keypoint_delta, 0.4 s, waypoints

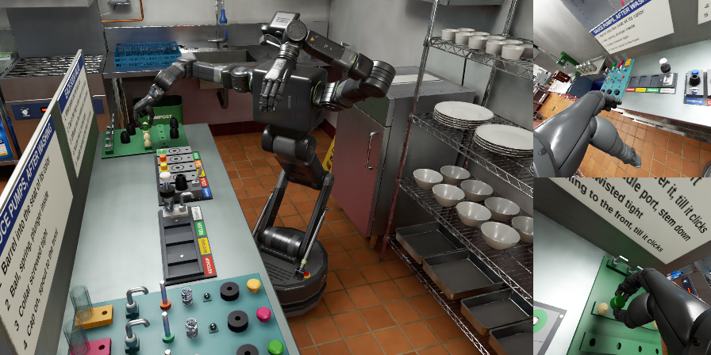R -519 685 1628, 0 100 0, -100 0 -10, 17, tips 14 31 124, 25 64 125, 6 62 125, -10 43 56, -22 42 51. L 27 430 1227, 0 100 0, 50 0 86, 96, tips 15 12 123, 21 -106 124, 4 -106 125, -13 -107 122, -28 -104 102. Base. Camera 1705, 1 50 87, 100 -2 0

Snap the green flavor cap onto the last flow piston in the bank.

R563516427486500500516500501t503517495i498490497m500494498r500500500l501499500 L500500499499500501499501501 B500500500
